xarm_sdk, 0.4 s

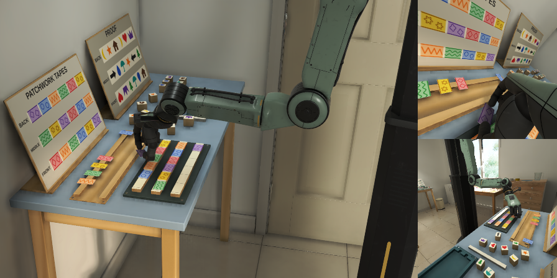R 603 39 837, 13 7 -99, 79 -61 6, 20, tips 22 29 129, 23 84 130, 8 52 83, -13 49 74. Base. Camera -183 1212 1565, 40 -81 -43, -89 -45 3
arm.set_servo_cartesian([603.5, 39.4, 837.1, 176.7, -7.5, 52.5])
arm.set_gripper_position(150)
arm.move_thumb(22.1, 28.5, 128.5)
arm.move_index(22.6, 83.6, 130.3)
arm.move_middle(8.1, 52.3, 83.4)
arm.move_ring(-13.3, 49.4, 73.9)
base.move(0.0, 0.0, 0.0)

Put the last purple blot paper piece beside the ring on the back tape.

arm.set_servo_cartesian([564.5, 106.2, 834.0, 178.2, -10.9, 31.1])
arm.set_gripper_position(135)
arm.move_thumb(22.1, 29.5, 128.6)
arm.move_index(22.5, 82.2, 130.1)
arm.move_middle(8.0, 52.3, 83.3)
arm.move_ring(-13.3, 49.4, 73.8)
